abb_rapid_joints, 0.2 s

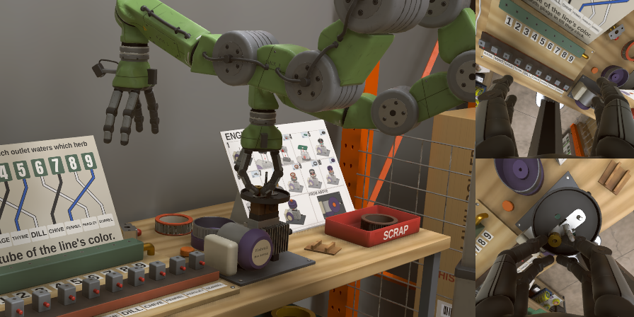R joints 0 -33 80 56 132 131 -78, 445 -196 191, 0 0 -100, -86 -51 0, 21, tips 18 -18 146, 18 19 146, -18 9 144, -18 -9 144. L joints -15 34 51 25 125 142 -122, 628 51 332, 0 0 -100, 14 -99 0, 126, tips 18 74 147, 18 -74 147, -18 -74 147, -18 74 147. Torso joints 848. Base. Camera -265 1408 635, 42 -88 -21, -90 -44 5
T_ROB_R: MoveAbsJ [-0.2,-32.7,80.1,56.5,132.4,130.8,-78.3], vmax, fine, tool0;
T_ROB_R: g_MoveTo 20.8;
T_ROB_R: Set_thumb [18.2,-18.3,146.3];
T_ROB_R: Set_index [18.4,18.5,145.9];
T_ROB_R: Set_middle [-18.4,9.2,144.1];
T_ROB_R: Set_ring [-18.4,-8.9,144.2];
T_ROB_L: MoveAbsJ [-15.1,34.0,50.9,25.1,124.7,141.5,-121.9], vmax, fine, tool0;
T_ROB_L: g_MoveTo 126.1;
T_ROB_L: Set_thumb [18.4,74.0,146.6];
T_ROB_L: Set_index [18.4,-74.1,146.5];
T_ROB_L: Set_middle [-18.4,-74.1,146.5];
T_ROB_L: Set_ring [-18.4,74.1,146.5];
Set_torso [847.5];
Set_base [0.0,0.0,0.0];

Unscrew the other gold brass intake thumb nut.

T_ROB_R: MoveAbsJ [-0.5,-29.8,76.6,58.4,131.0,133.1,-61.0], vmax, fine, tool0;
T_ROB_R: g_MoveTo 21.9;
T_ROB_R: Set_thumb [18.2,-16.8,145.3];
T_ROB_R: Set_index [18.4,19.9,146.4];
T_ROB_R: Set_middle [-18.4,9.1,144.1];
T_ROB_R: Set_ring [-18.4,-8.7,144.2];
T_ROB_L: MoveAbsJ [-15.1,34.0,50.8,25.0,124.7,141.5,-121.9], vmax, fine, tool0;
Set_base [0.1,0.0,0.0];
